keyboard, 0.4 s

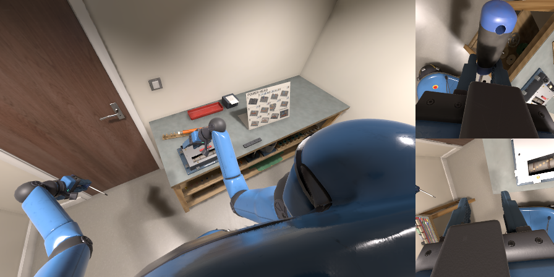R -93 643 454, -60 79 11, 77 54 33, 52. L -626 753 286, 11 89 45, 51 -44 74, 27. Base. Head -27 52. Camera 1763, 0 79 62, 100 0 0

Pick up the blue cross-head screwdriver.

R> a1 r5 w2 i1 j1 L> d72 r1 w64 i5 e25 j8 x27
